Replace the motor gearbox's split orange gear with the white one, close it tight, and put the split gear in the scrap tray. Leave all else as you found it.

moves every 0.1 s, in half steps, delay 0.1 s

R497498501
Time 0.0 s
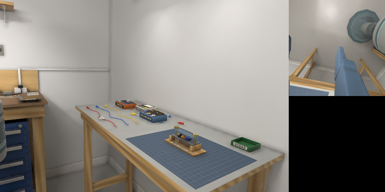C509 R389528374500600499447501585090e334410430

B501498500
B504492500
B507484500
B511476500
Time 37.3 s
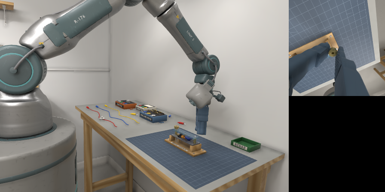C509 R560563426496598483480483404018e490441412

R527518485498614499500
R526520486498614499500
R526522488498614499500
R526524488500616500500
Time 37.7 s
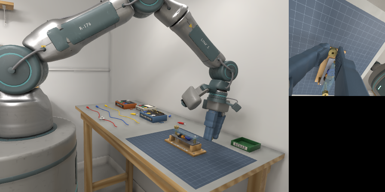C509 R566568423485598490417482448018e498450409

R525526490501616498500
R522528491501614498500
R522528493498614499500
R517532496498614499500
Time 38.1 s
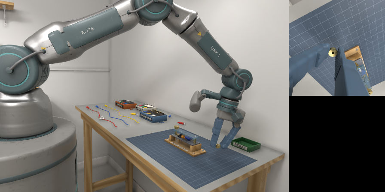C509 R571574421483598504405482524018e504457403

R511534498500606500500
R504530500501568498500
R500522500
R497512501
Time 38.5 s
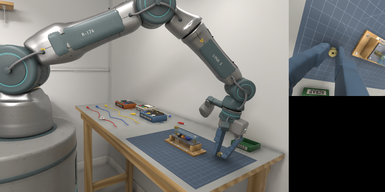C509 R574580420488598513435482574018e506459400

R497508501
hold
R498498499500500500510
R496496499500500500508
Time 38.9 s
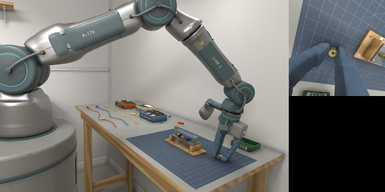C509 R574582420488598513435482574018e507461400

hold
R497498501
hold
hold
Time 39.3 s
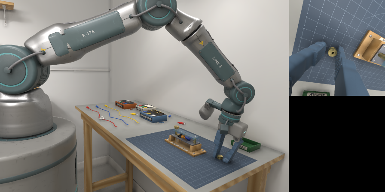C509 R574582420488598513435482574026e507461400

hold
R496492500
R495488502
R495478502
R495468502500508500500
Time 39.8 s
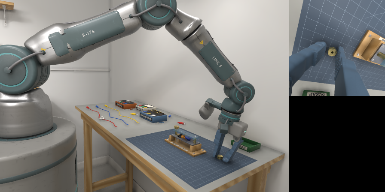C509 R573582420488598513435482574026e506460400

R489452511500544500500
R482440521498586499500
R470438534498612499500
R460444543498620499500
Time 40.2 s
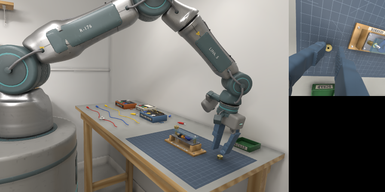C509 R573575422491598515450482585026e502452400

R455454547499620502500
R455458547499618502500
R456466543500610500500
R457470541498604499500
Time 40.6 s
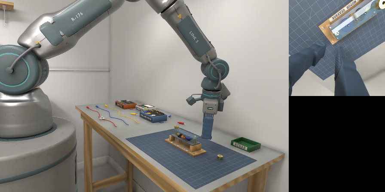C509 R564564431506598516538483591026e490438404

R455474541498602499500
R455476541497600501500
R455478541499598502500
R455482541500598500500
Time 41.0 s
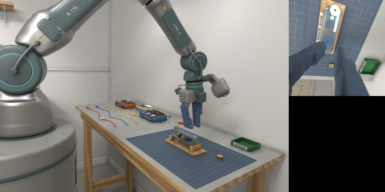C509 R556559440516598508588483544026e480431410

R455486541498598499500
R454496538497598501500
R459510534497594501500
R469518525500574500500
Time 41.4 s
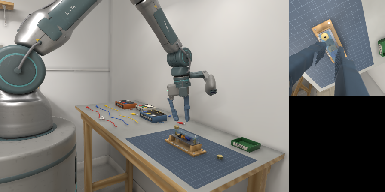C509 R547557448517598496596483479026e474429417

R483518511500540500500
R495508502
R499502497
hold
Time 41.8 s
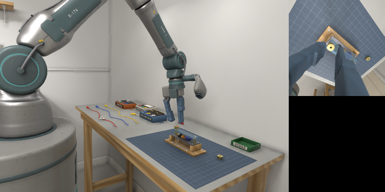C509 R543560451515598491583483448026e475431421

hold
hold
R498510499
R497522501
R496530500
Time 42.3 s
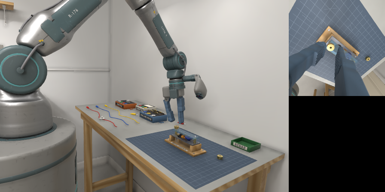C509 R543561451515598491584483448026e475431422

R496524500
R496518499
R498510499
R498504499
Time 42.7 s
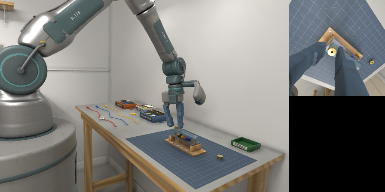C509 R543566452515599491584483448026e477434423

hold
R498498499500498500474
hold
hold
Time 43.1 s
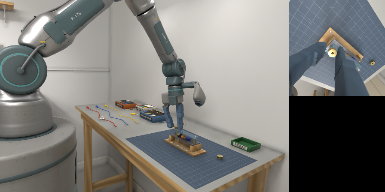C509 R543567452515599491584483449025e478434423

hold
hold
hold
R501496503502454501500
R502496507502406501500
